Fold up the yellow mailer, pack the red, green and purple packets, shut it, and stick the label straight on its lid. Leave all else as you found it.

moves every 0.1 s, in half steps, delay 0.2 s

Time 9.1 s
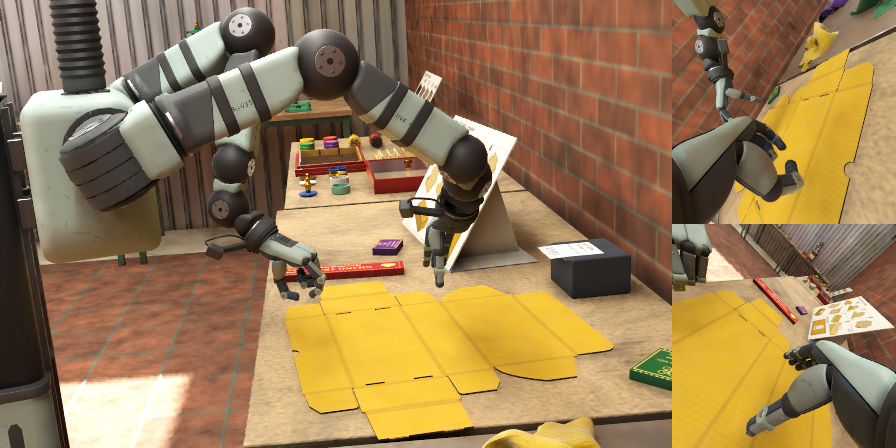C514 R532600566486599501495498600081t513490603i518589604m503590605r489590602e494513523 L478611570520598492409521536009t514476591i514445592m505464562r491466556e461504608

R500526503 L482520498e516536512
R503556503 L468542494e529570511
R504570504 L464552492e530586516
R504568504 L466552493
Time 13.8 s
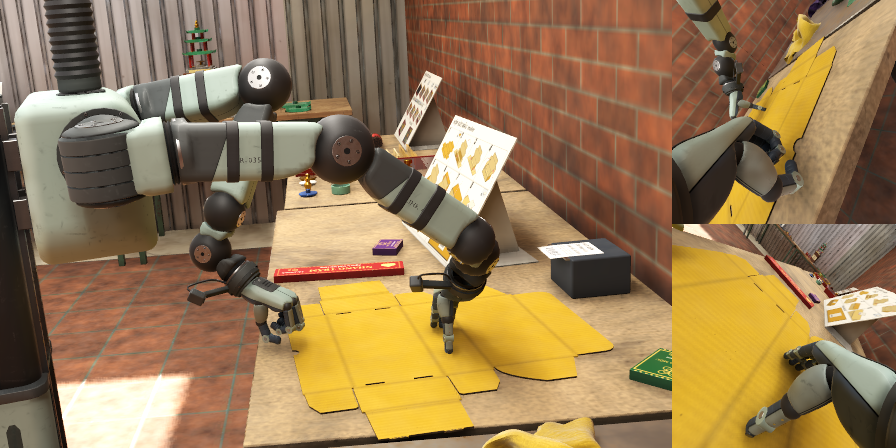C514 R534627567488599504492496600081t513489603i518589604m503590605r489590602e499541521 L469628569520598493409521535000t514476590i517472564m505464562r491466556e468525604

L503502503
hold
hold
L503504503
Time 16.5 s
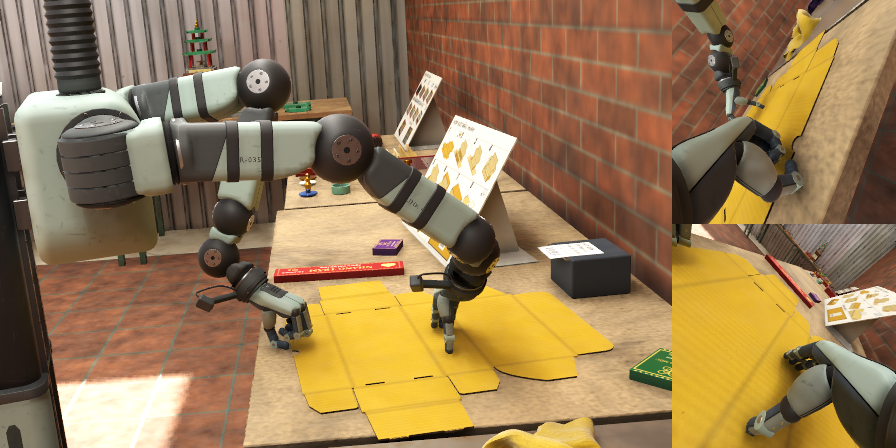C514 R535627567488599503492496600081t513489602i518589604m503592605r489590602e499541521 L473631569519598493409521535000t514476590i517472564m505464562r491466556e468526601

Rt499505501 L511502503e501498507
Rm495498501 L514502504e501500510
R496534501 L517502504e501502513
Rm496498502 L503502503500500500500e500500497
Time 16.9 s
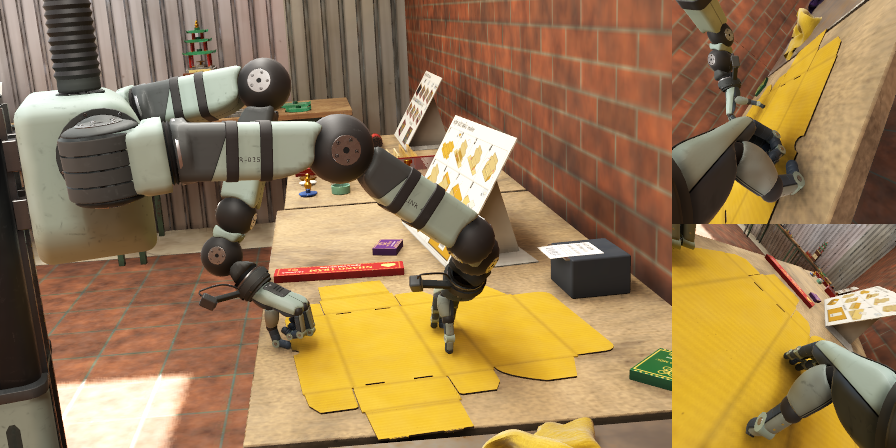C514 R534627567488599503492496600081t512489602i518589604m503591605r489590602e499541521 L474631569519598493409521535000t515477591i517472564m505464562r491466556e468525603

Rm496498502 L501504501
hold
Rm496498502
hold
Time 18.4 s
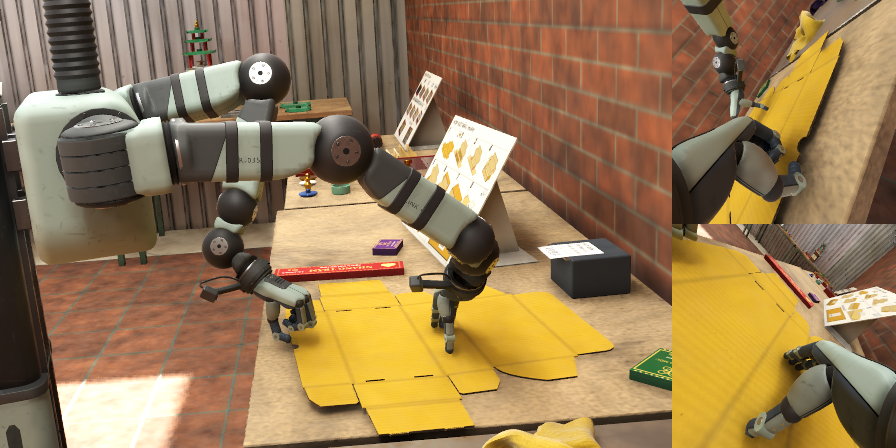C514 R535627567488599504493495600081t513488602i518589604m503590605r489590602e499541521 L474628570519598492409521535000t516479592i517472564m505464562r491466556e468523610

L525440504e481442520
L531432504
L539432505
L541434506
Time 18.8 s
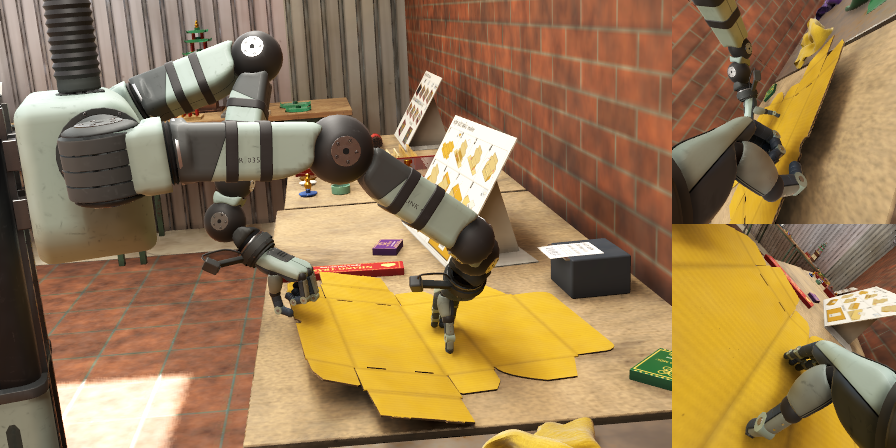C514 R535627568488599504493495600081t512488602i518589604m503590605r489590602e499541521 L477615570519598492409521536000t517479593i517472564m505464562r491466556e465514617

L539438508
L542440508
Rt498506501 L546446509
L549452510
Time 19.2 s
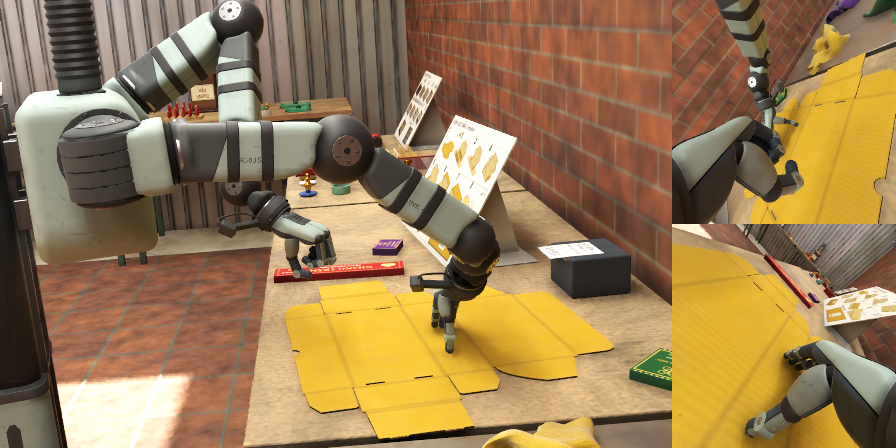C514 R535627568488599504493495600081t513488602i518589604m504590605r489590602e499541521 L486600571520598493409521535000t514476591i517472564m505464562r491466556e457499620

Rm496496502 L549458510
L548464508
L548472508
L548478508
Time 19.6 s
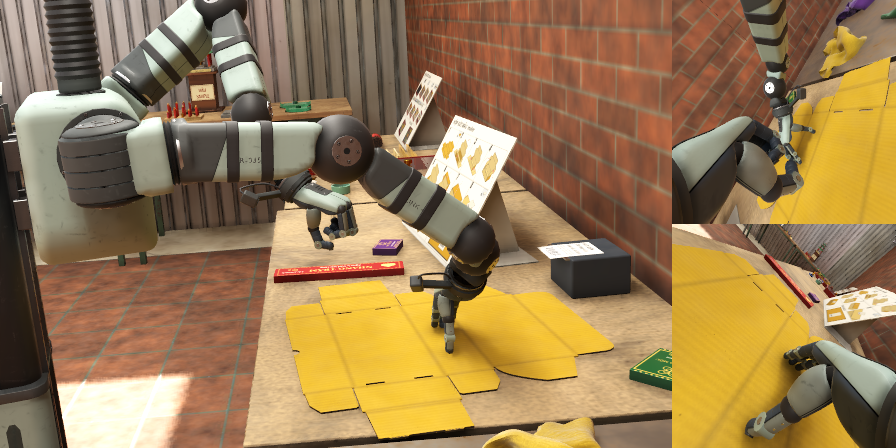C514 R535627568488599504493495600081t513488602i518589604m504590605r489590602e499541521 L496590573520598493409521535000t514476591i517472564m505464562r491466556e450492625

Rm495495502 L549482510
L548486511
Rt498506501 L535490509
L521496505
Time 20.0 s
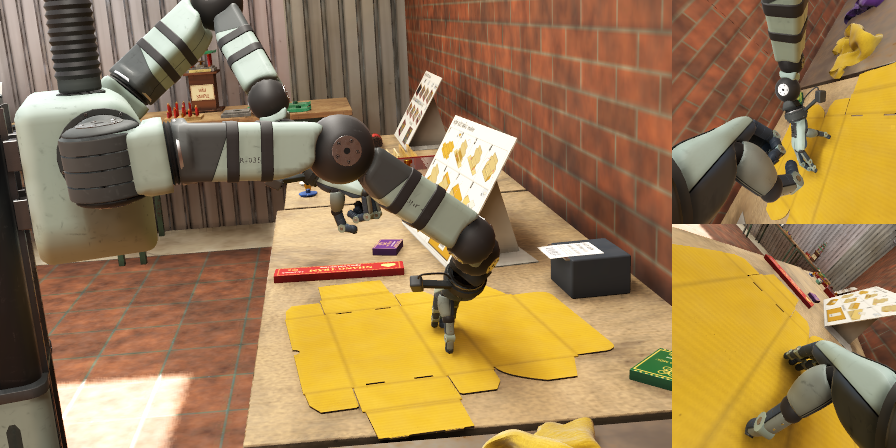C514 R535627568488599504493495600081t513488602i518589604m503590605r489590602e499541521 L506585574520598493409521535000t514476591i517472564m505464562r491466556e448490627

hold
Rt497506501
L483510499
Rm496495502 L455520495
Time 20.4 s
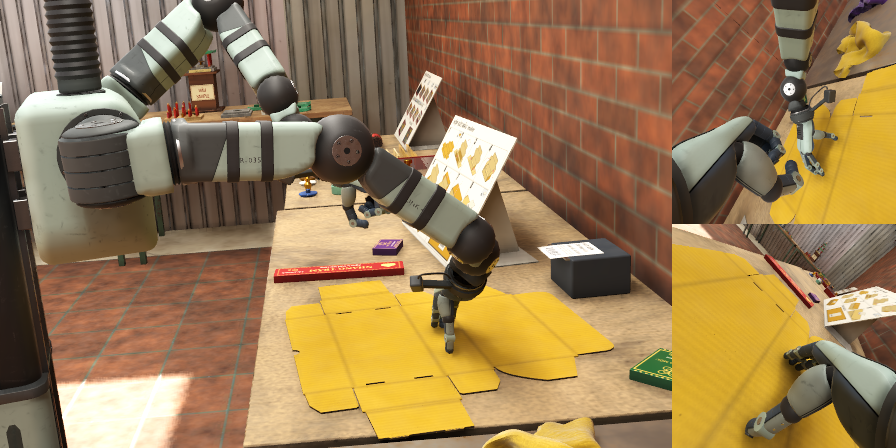C514 R535627568488599504492496600081t513488602i518589604m503590605r489590602e499541521 L509583575520598493409521535000t514476591i517472564m505464562r491466556e449491628

L437532493e506504495
L430542491
L431552492
L434560492
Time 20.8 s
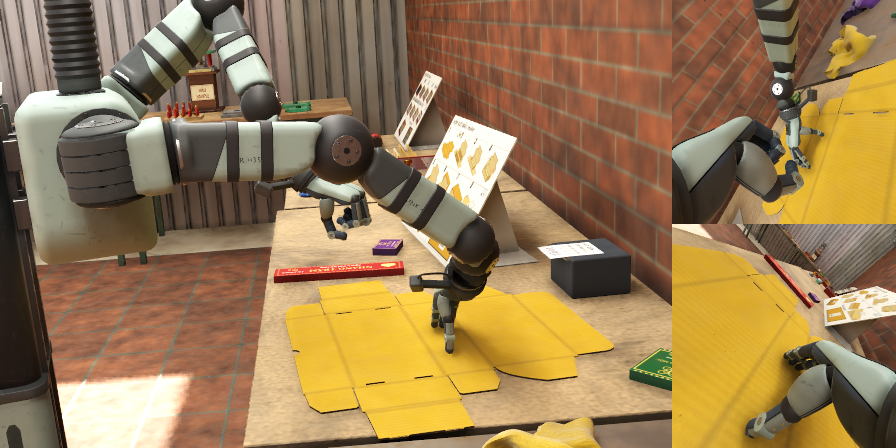C514 R535627568488599503493496600081t513488602i518589604m503590605r489590602e499541521 L498588573520598493409521535000t514476591i517472564m505464562r491466556e449491627

Rm496495502 L442564493
L449566495
Rm496494503 L453568496e541562465
L459566497e539574475
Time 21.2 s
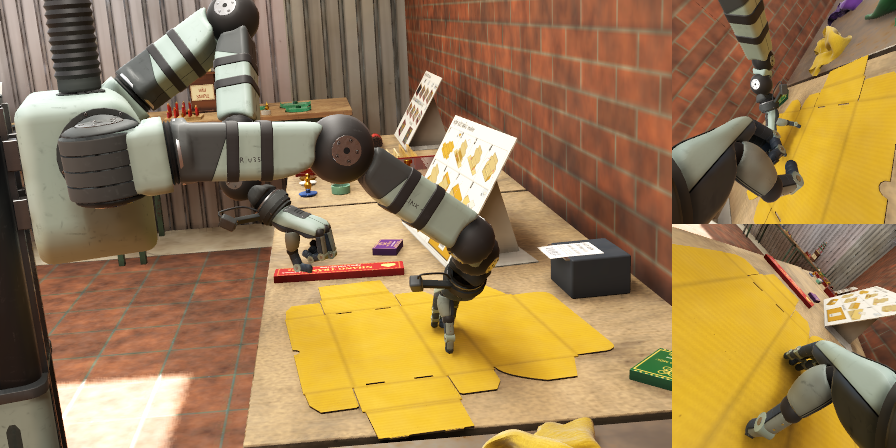C514 R535627568488599503493496600081t513488602i518589604m503590605r489590602e499541521 L483601571520598492409521535000t514476591i517472564m505464562r491466556e456497621

L465568497e535576479
L475566499
L487560501
L500552503e510532469
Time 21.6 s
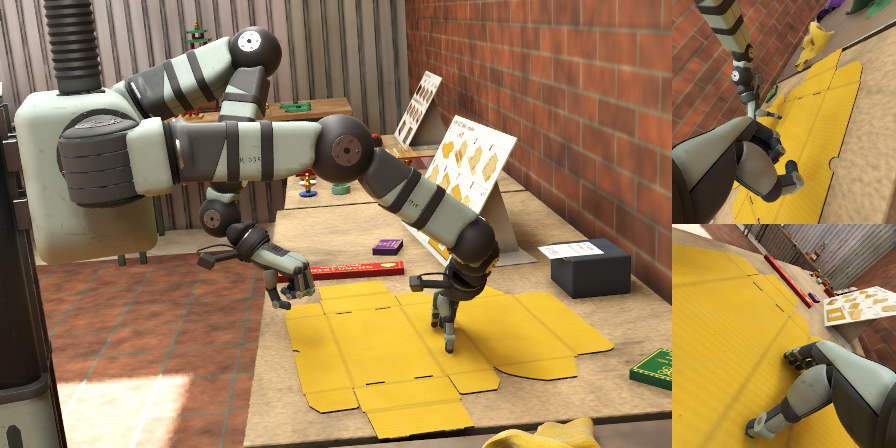C514 R535627568488599504493495600081t513488602i518589604m503590605r489590602e499541521 L475614569520598492409521535000t514476591i517472564m505464562r491466556e464512614

L522538504e505516482
L545524508e501504501
Rt497506501 L542498508e496488517
L524472505e492470526
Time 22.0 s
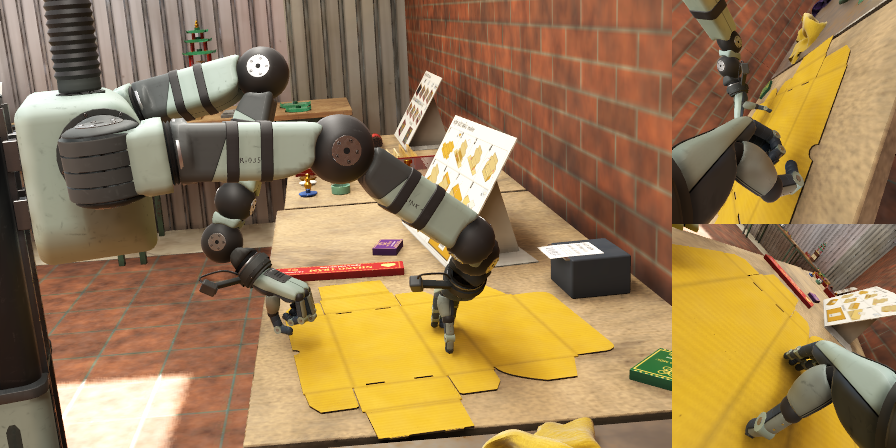C514 R535627568488599504493495600081t513488602i518589604m503590605r489590602e499541521 L476625570520598493409521535000t514476591i517472564m505464562r491466556e467521609

L514458504
R494534497493502504500 L512456505
L511470503
hold
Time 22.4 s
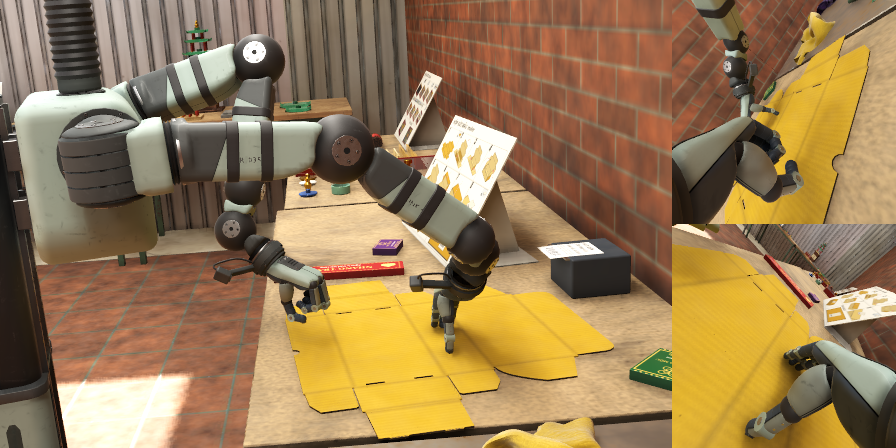C514 R535627568488599504493495600081t513488602i518589604m503590605r489590602e499541521 L481619570520598492409521535000t514476591i517472564m505464562r491466556e465516613

L504500502
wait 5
Rm496493502
hold
hold
hold
hold
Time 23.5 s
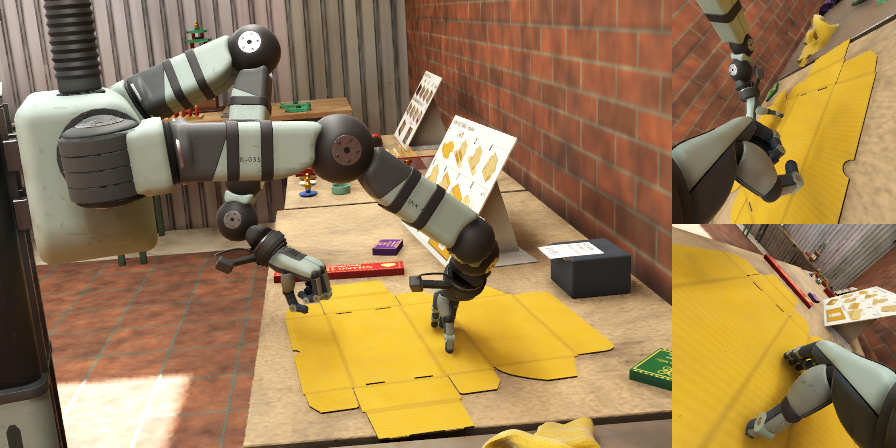C514 R535627568488599504493495600081t513488602i518589604m503590605r489590602e499541521 L482616571520598492409521535000t514476591i517472564m505464562r491466556e464511615

hold
hold
hold
hold
hold
hold
Rt496506501
Rm497493502
hold
hold
hold
hold
Rm497493503
hold
hold
hold
hold
hold
hold
hold
hold
Rm496494503
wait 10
Rm497493503
hold
hold
hold
hold
Rm496493502
hold
hold
hold
hold
hold
hold
hold
hold
L482512498
L461524495
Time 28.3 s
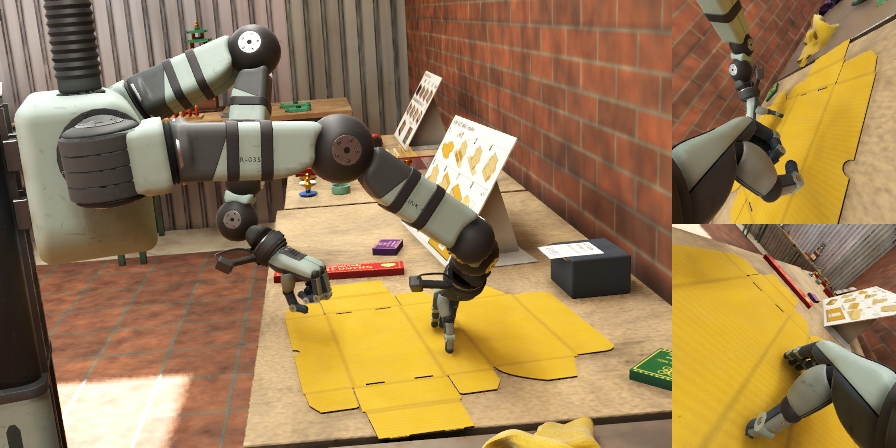C514 R535627568488599504493495600081t513488602i518589604m503590605r489590602e499541521 L482616571520598492409521535000t514476591i517472564m505464562r491466556e464512615

L455532495500500503500
L461536495
L473546497
Rm497494502 L487548501
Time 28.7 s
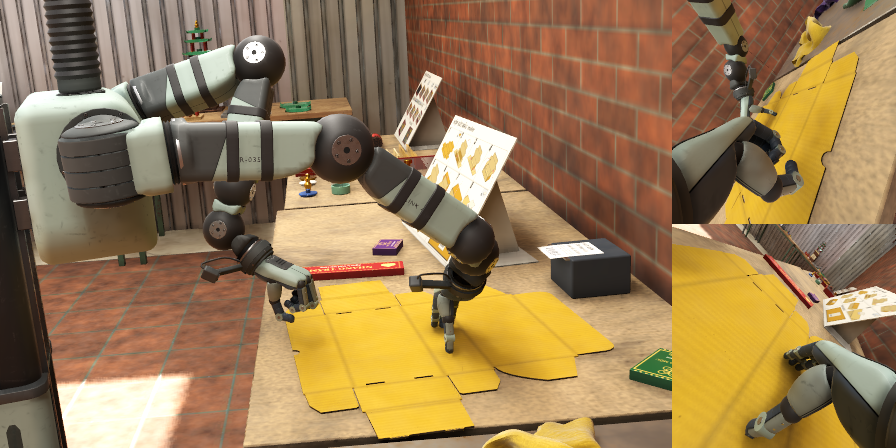C514 R535627568488599504493495600081t512488602i518589604m503590605r489590602e499541521 L475620570519598492409521535000t514476591i517472564m505464562r491466556e466517612

L499532501e503518468
hold
L503502503500500500500
hold
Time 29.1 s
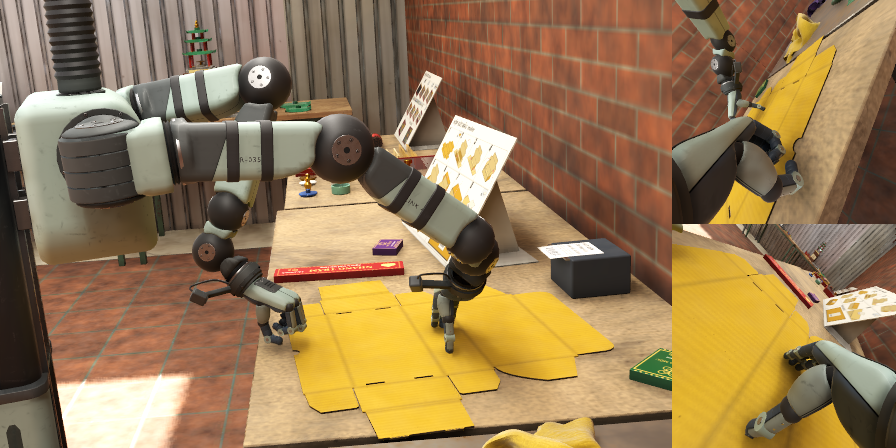C514 R535627568488599504493495600081t513488602i518589604m503590605r489590602e499541521 L470629569519598493409520535000t514476591i517472564m505464562r491466556e468525605

hold
hold
L504504502
L504508502
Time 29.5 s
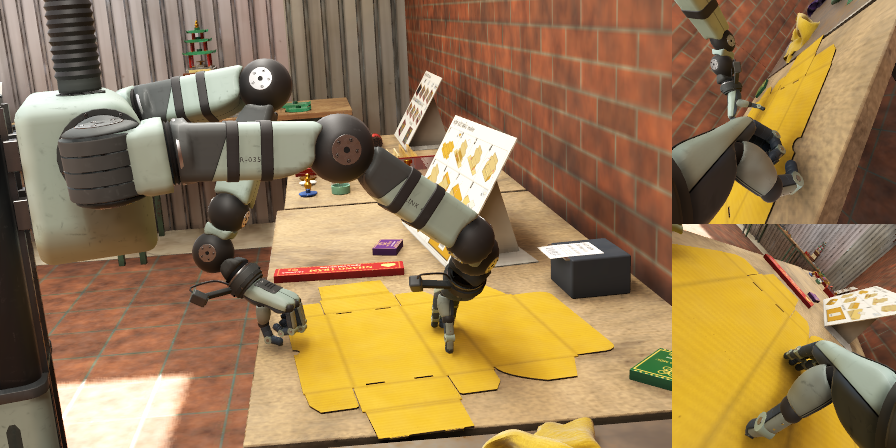C514 R535627568488599504493496600081t512488602i518589604m503590605r489590602e499541521 L470629569519598493409521535000t514476591i517472564m505464562r491466556e468526606

L503510503e501506499
L501510501
L503510503
L504510502e500508494
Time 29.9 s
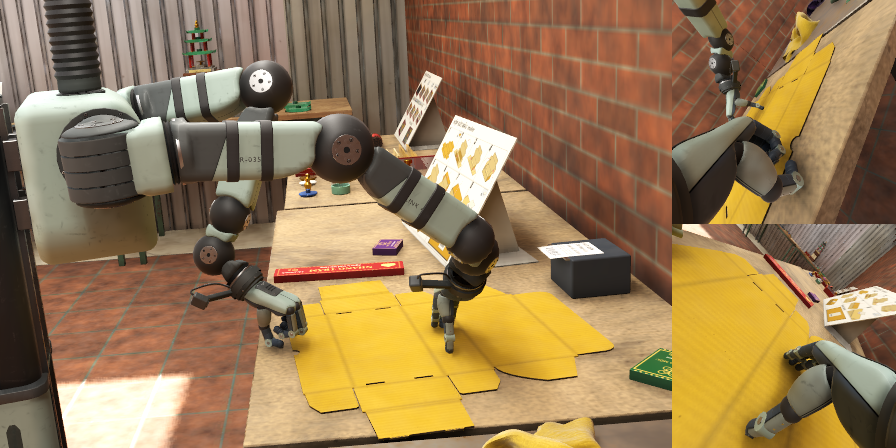C514 R535627568488599504493496600081t512488602i518589604m503590605r489590602e499541521 L470630569519598493409520535000t514476591i517472564m505464562r491466556e468526605

L503502500e500500500
Rm497493503 L503500503
hold
hold
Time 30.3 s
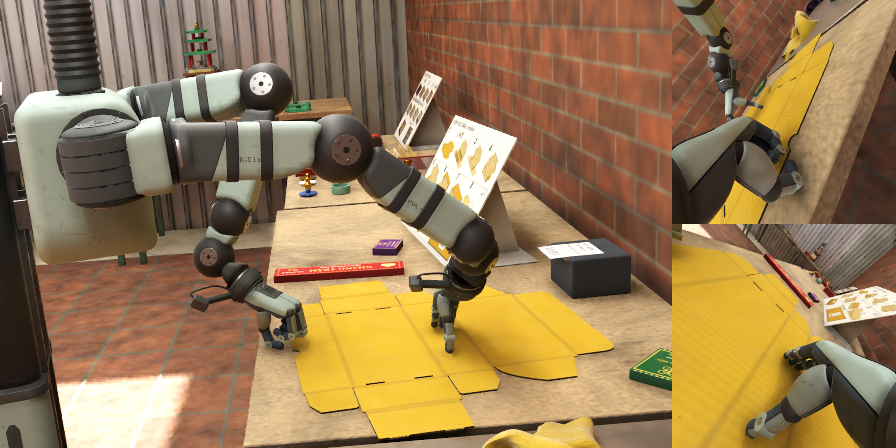C514 R535627568488599504493496600081t512488602i518589604m503590605r489590602e499541521 L470631569519598493409520535000t514475590i517472564m505464562r491466556e468527605

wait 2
Rt497506500
L504502502
L507502502
Rt497506501 L511500503e500498506
L511502503e501502513
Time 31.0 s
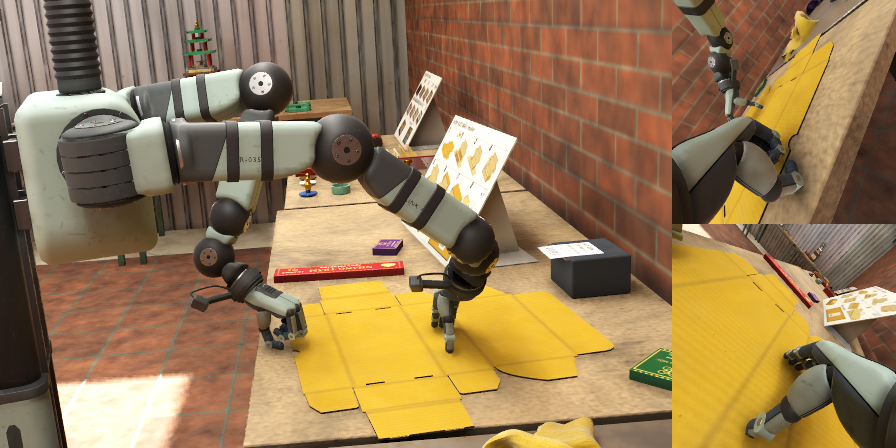C514 R535627568488599504493495600081t513488602i518589604m504590605r489590602e499541521 L470631569519598493409521535000t514476590i517472564m505464562r491466556e468527604

Rt497507501 L511502503e501498510
L511502503e500500508
L511502503e501500513
Rt498508502m496492502 L511502503e501502513
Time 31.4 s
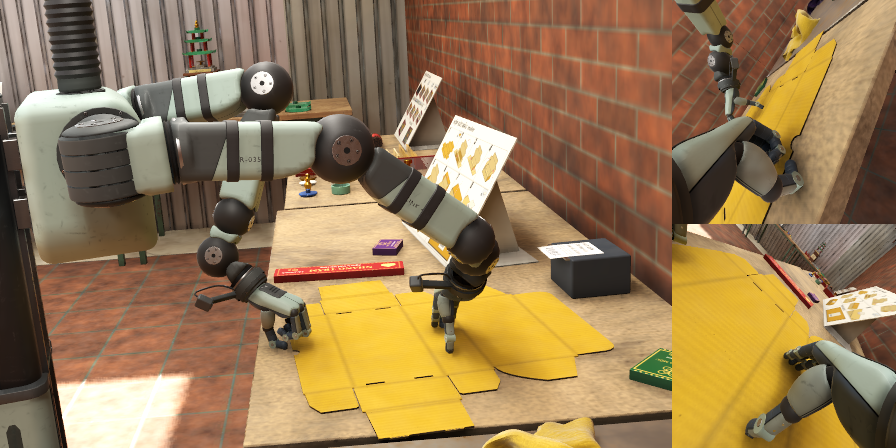C514 R535627568488599504493495600081t513488601i518589604m504590605r489590602e499541521 L472631569519598493409520535000t514476590i517472564m505464562r491466556e468527606

L510502502e501502513
L511502503e501502516
Rt498509502 L514502504e499504514
L517502504e499502511
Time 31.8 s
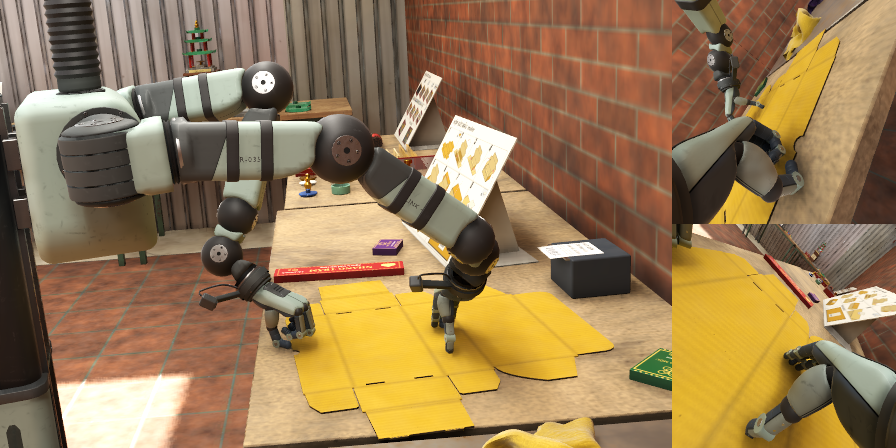C514 R535627568488599504493495600081t513488602i518589604m503590605r489590602e499541521 L473631569519598493409520535000t515476591i517472564m505464562r491466556e468527609

L504502502500500500500
hold
hold
hold
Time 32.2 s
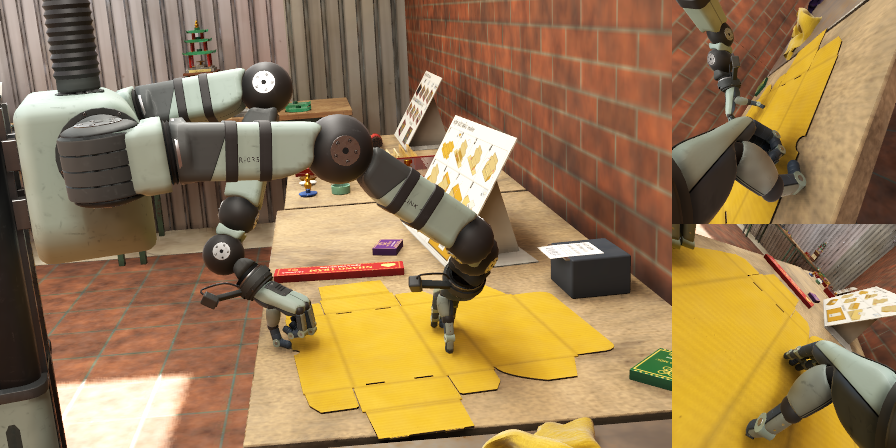C514 R535627568488599504493495600081t512488602i518589604m503590605r489590602e499541521 L474631570519598493409520535000t516477591i517472564m505464562r491466556e468528612

Rm497492503
R494534497
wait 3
L510502502
L514502504
L515498502e498500510
Rm498492503 L515492502e498494515
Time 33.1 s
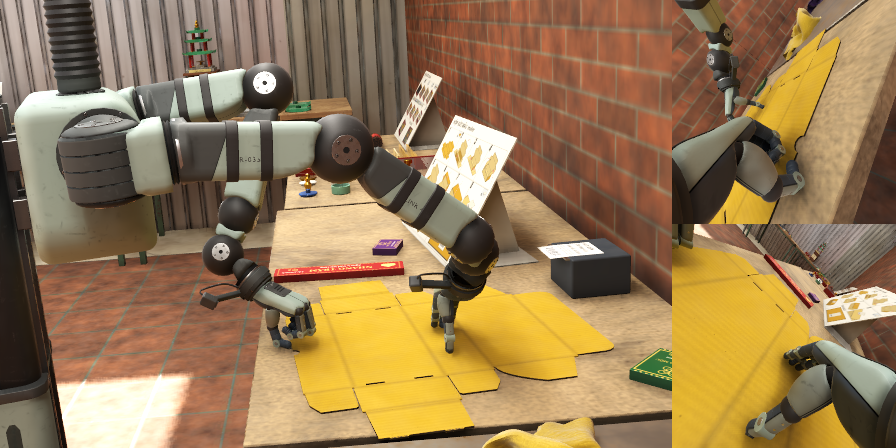C514 R535627568488599504493495600081t512488602i518589604m503590605r489590602e499541521 L474631569518598493409520536000t515477591i517472564m505464562r491466556e468528612

L513486502e496492517
L513480502e496484520
L514470504e493480528
Rm498492502 L515462502e490476539
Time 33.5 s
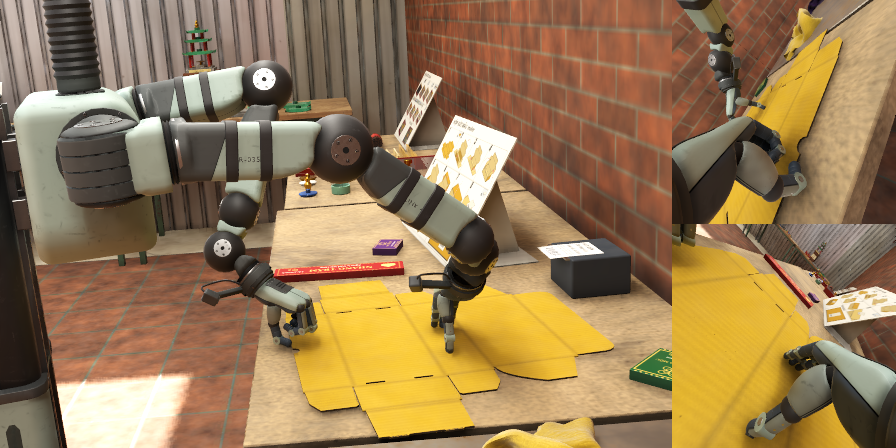C514 R535627568488599504493495600081t512488602i518589604m503590605r489590602e499541521 L474630570518598493409520536000t517479593i517472564m505464562r491466556e468527615

L518458502e488474538
L521458502e487470530
L520472504e492480518
L515490502
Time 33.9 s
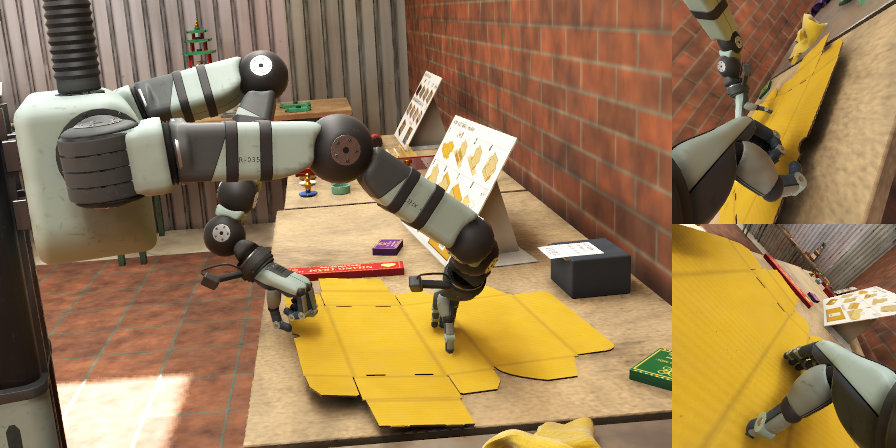C514 R535627568489599504493496600081t512488602i518589604m503590605r489590602e499541521 L475621570518598493409520536000t517479593i517472564m505464562r491466556e466522622

R494536497
hold
Rt498508501
Rm498492503
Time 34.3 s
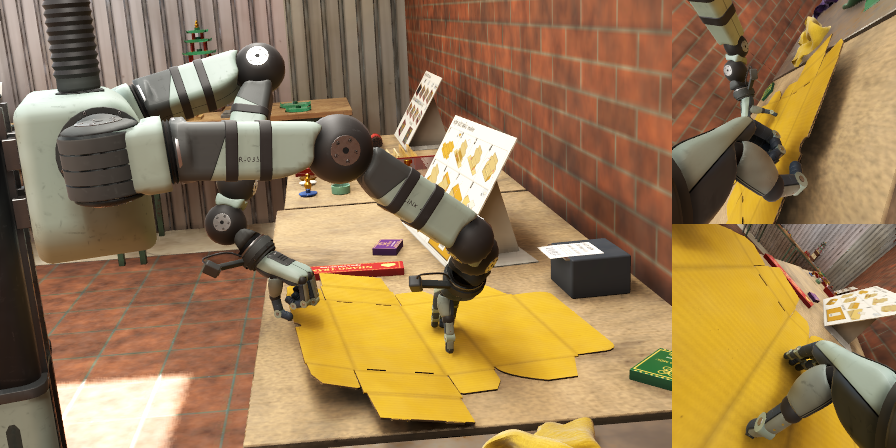C514 R535627568489599504493496600081t512488602i518589604m503590605r489590602e499541521 L476618570518598493409520536000t517479593i517472564m505464562r491466556e465520624

hold
hold
hold
hold
hold
hold
Rm498491503
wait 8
Rt499508502
hold
hold
R493536495
Rt499509502
hold
L514494501
L518482502
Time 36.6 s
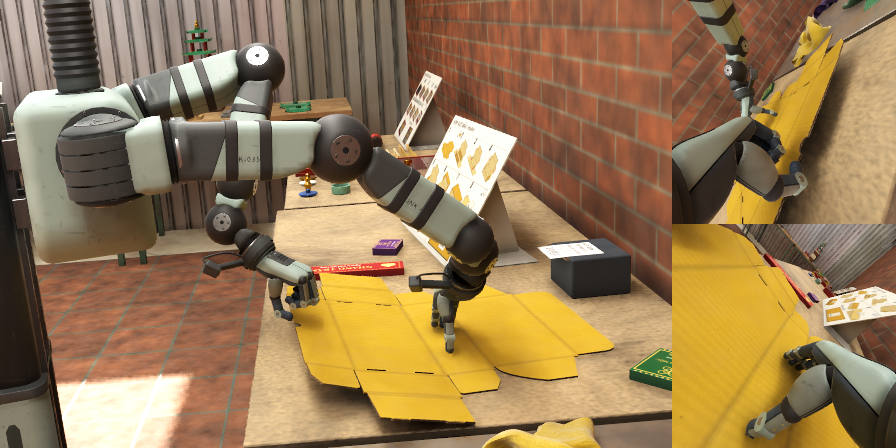C514 R535627568489599504493495600081t512488602i518589604m503589605r489590602e499541521 L476618570518598493409520536000t517479593i517472564m505464562r491466556e465520624

L527468503
L534454505
Rm498492502 L542446505
Rt499508501 L548444505
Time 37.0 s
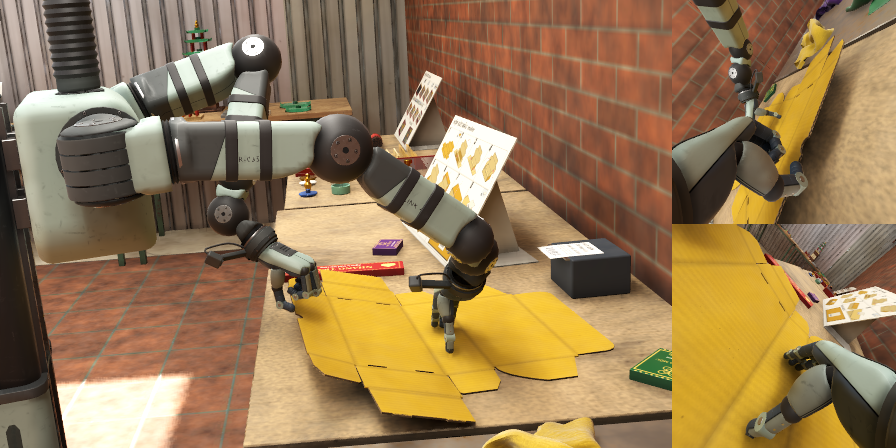C514 R535627568489599504493495600081t512488602i518589604m503590605r489590602e499541521 L478613570518598493409519536000t518480593i517472564m505464562r491466556e464516624

L552446507
L555454507
R494538497t500507501 L549466507
L537484505
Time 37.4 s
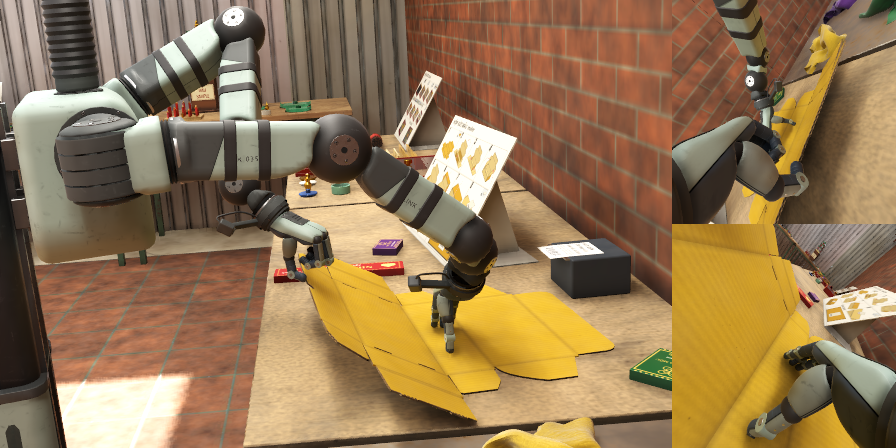C514 R535627568489599503493496600081t511489602i518589604m502590605r489590602e499541521 L484601571518598493409519536000t518480593i517472564m505464562r491466556e458503627

Rm500491503
hold
hold
Rt501507502m500491503
L523504501
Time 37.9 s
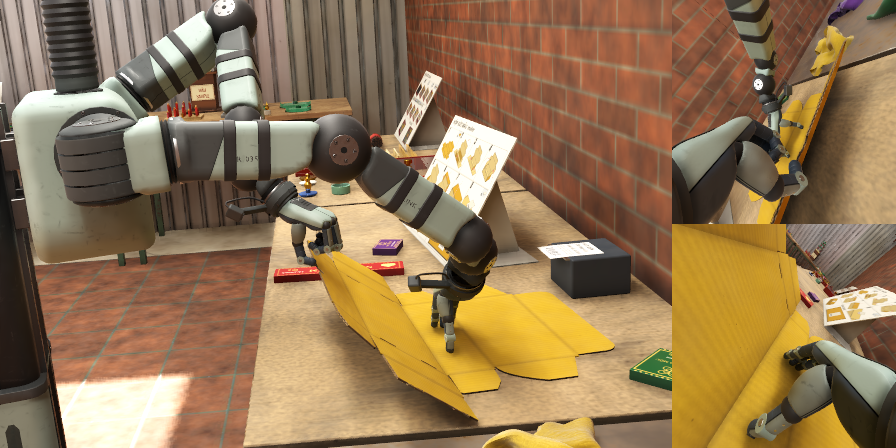C514 R535627568489599504493496600081t511489602i518589604m502590605r489590602e499541521 L488596572518598493409520536000t518479591i517472564m505464562r491466556e455499629

Rm500491503 L535490503
L551474505
L561470507
Rm501492503 L561474507e489498518
Rt502508502 L562480509
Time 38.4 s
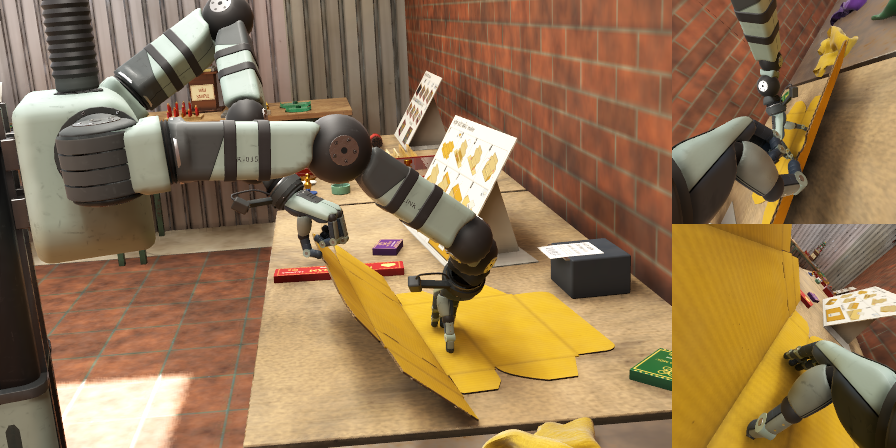C514 R535627568489599504493495600081t511488602i518589604m503589605r489590602e499541521 L491592572518598493409520536000t517478591i517472564m505464562r491466556e452496630

Rt502507501 L562484509
L561488507
L552492507
Rt501506501 L538500506
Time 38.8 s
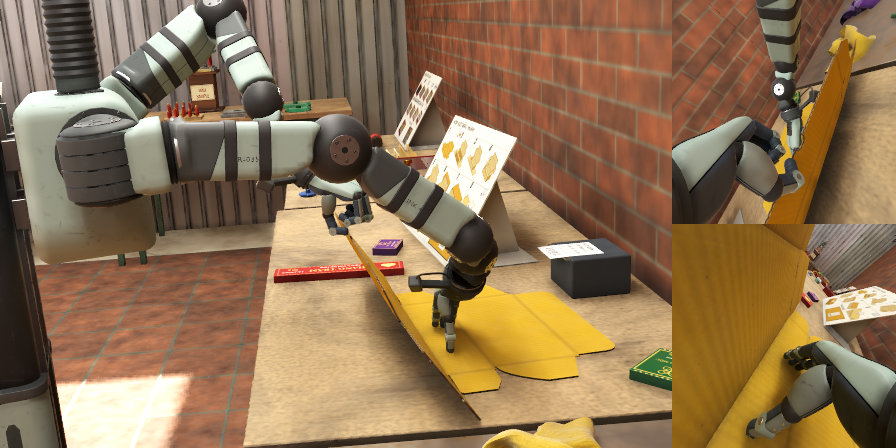C514 R535627568489599504494495600081t512488602i518589604m503589605r489590602e499541521 L502585574519598493409520536000t515475588i517472564m505464562r491466556e450495633

L522508504
L513512502
Rm499492502
hold
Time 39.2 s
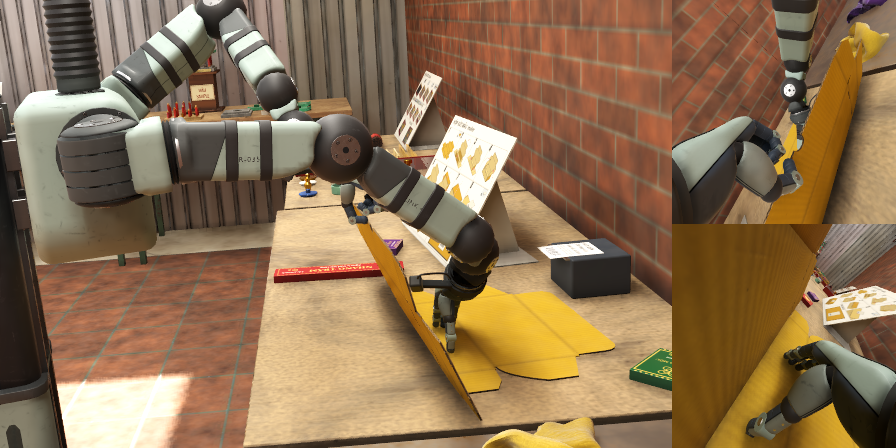C514 R535627568489599504493495600081t512489602i518589604m504590605r489590602e499541521 L509582575519598493409520536000t514474588i517472564m505464562r491466556e449495633

hold
hold
L480526499
L451540493
Rt501506501 L437552493
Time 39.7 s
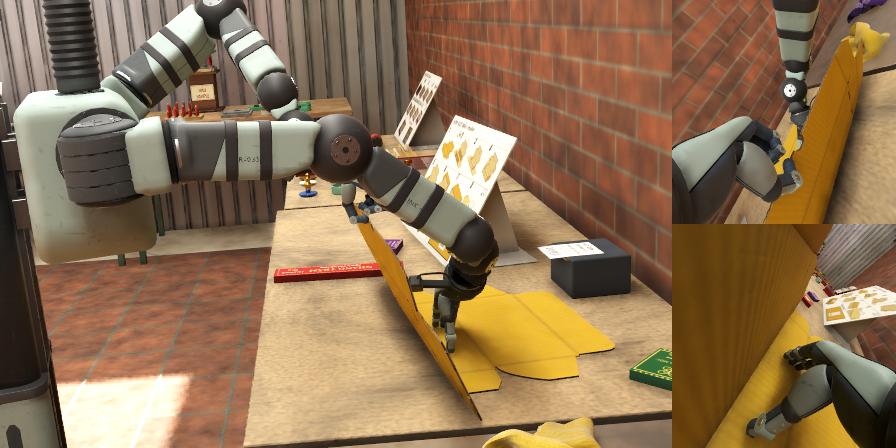C514 R535627568489599504493496600081t512489602i518589604m504590605r489590602e499541521 L509582575519598493409520536000t514474588i517472564m505464562r491466556e449495633

L434558492
Rt502506501 L438566491
L441570491
Rm500491503 L447572492e543552470
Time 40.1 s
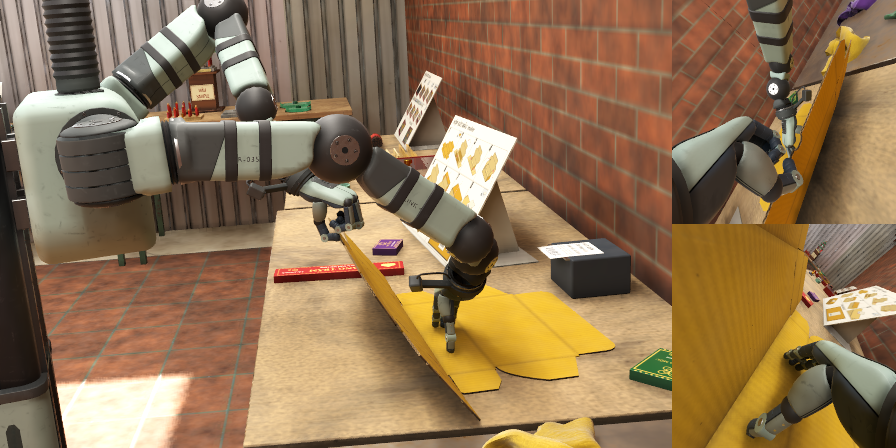C514 R535627568489599503493496600081t512489602i518589604m503590605r489590602e499541521 L495590573519598493409521536000t515474588i517472564m505464562r491466556e451495631

L452572492
L455570495
L456570494
Rm498491503 L463566495
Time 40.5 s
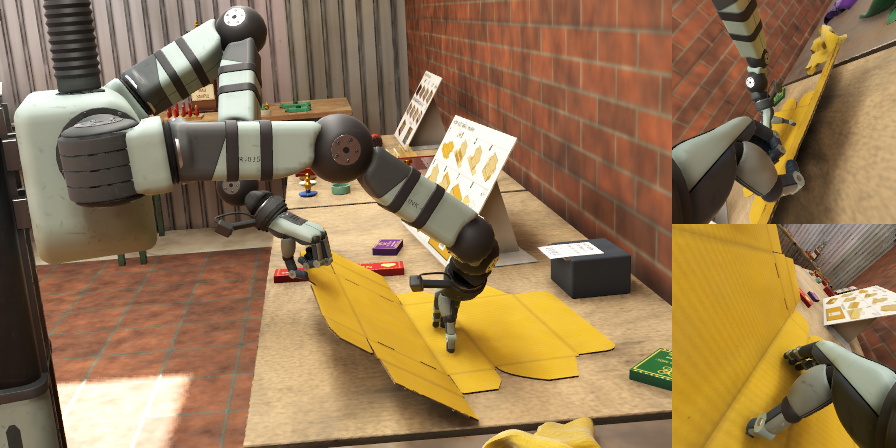C514 R535627568489599503493496600081t513489602i518589604m504590605r489590602e499541521 L482604571519598493409520536000t515476590i517472564m505464562r491466556e459505625

L472564499
R488536495 L487558501
Rt500507501m497491503 L504550502
L531534504e503500459
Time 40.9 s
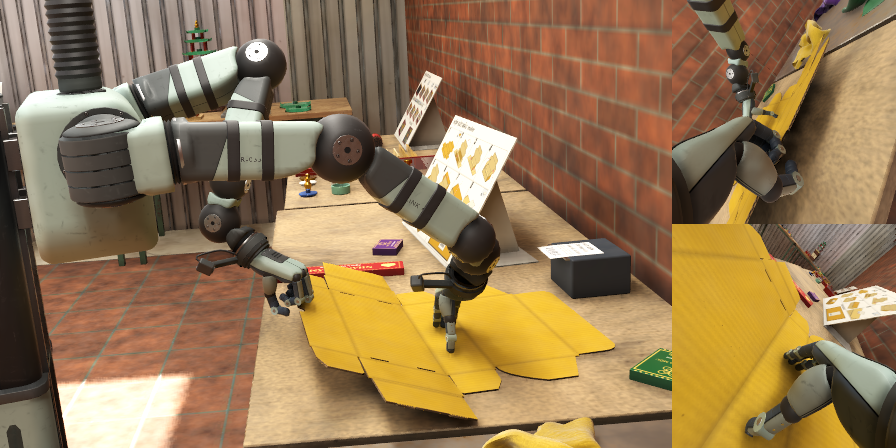C514 R535627568489599503493496600081t513489602i518589604m505590605r489590602e499541521 L473618569519598493409520536000t514476591i517472564m505464562r491466556e466519619

L548516508e499496496
L536490508e495484521
L518466505e489470524
L514456504e486460521
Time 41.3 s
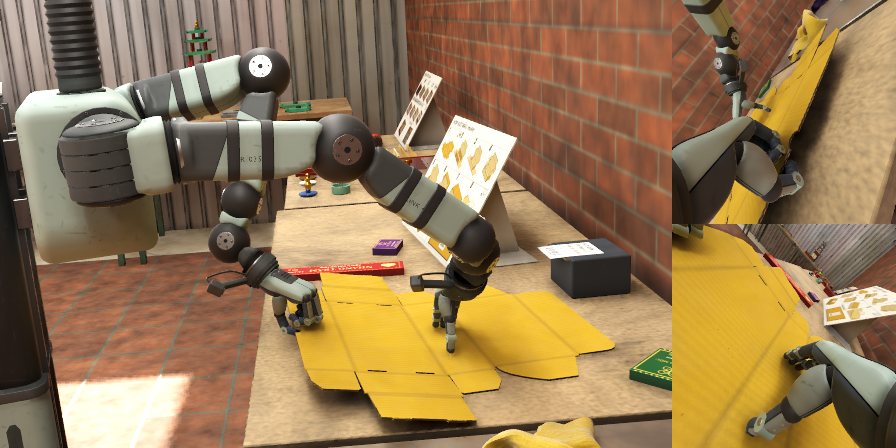C514 R535627568489599504493496600081t513489602i518589604m504591605r489590602e499541521 L479626570519598493409520536000t514476591i517472564m505464562r491466556e467521613

L514458504
Rt501507502m498490503 L511474503
hold
L503500500
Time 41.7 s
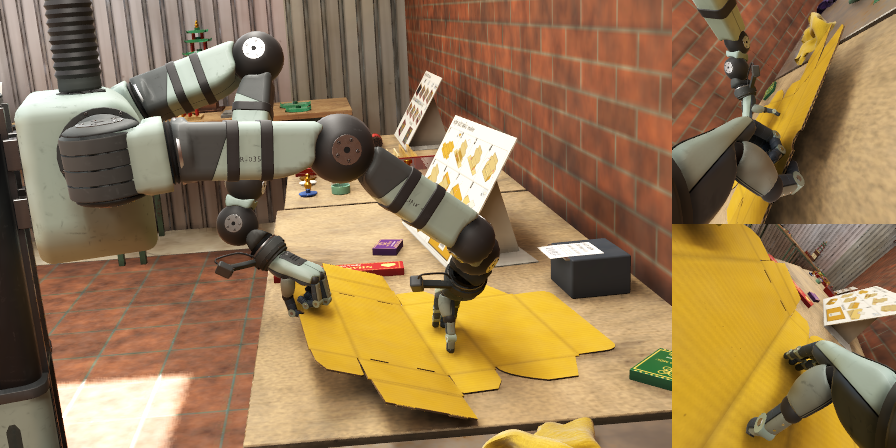C514 R535627568489599504493496600081t513489602i518589604m503590605r489590602e499541521 L481617571519598493409520535000t515476591i517472564m505464562r491466556e464513617

R490536495
hold
Rm498491502
hold
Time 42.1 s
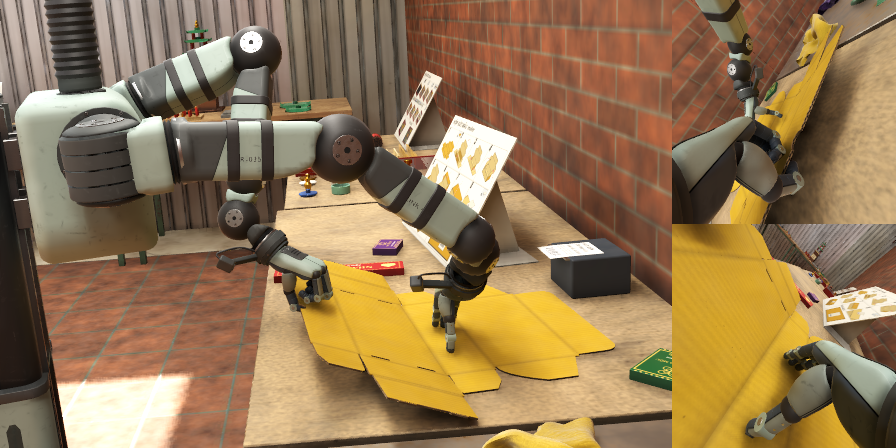C514 R535627568489599504493495600081t513488602i518589604m503589605r489590602e499541521 L482616571519598493409520536000t515476591i517472564m505464562r491466556e464512617

hold
hold
hold
hold
hold
Rt500507501m498492503
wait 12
Rm498491503
hold
hold
Rm498490502
hold
hold
hold
hold
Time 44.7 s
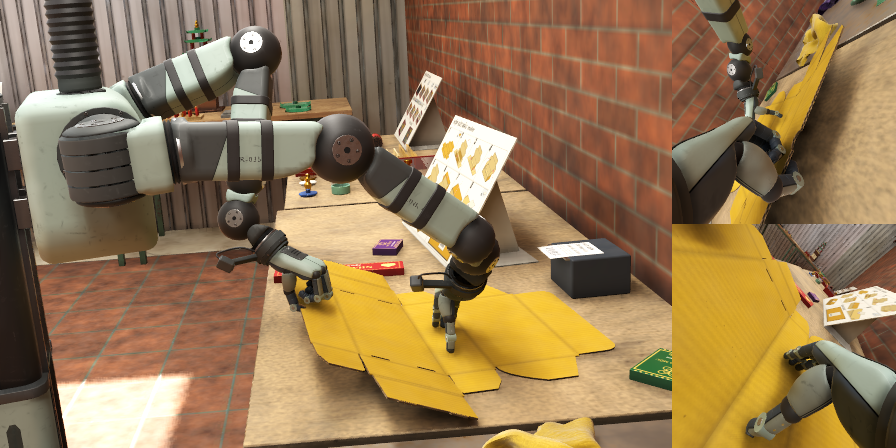C514 R535627568489599504493496600081t513489602i518589604m503590605r489590602e499541521 L482616571519598493409520536000t515476591i517472564m505464562r491466556e464512617

hold
hold
Rm498491503
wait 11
Rm498490504
R490520495
R488484495
R478452490494500500500t501505501
R457436477499500490500t500498501m500496500
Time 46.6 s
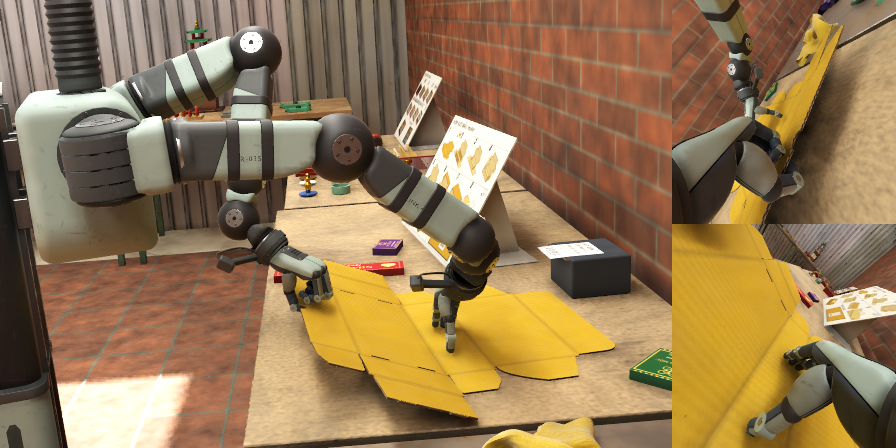C514 R535627568488599504493496600081t512491602i518589604m503590606r489590602e499540521 L482616571519598493409520536000t515476591i517472564m505464562r491466556e464512617

R433442458501500486500t500495500m501506497e471394537
R419460452499500484500m502508497e469416534
R414476459499500487500m502507498e472438525
R411496473500500494500e478464523
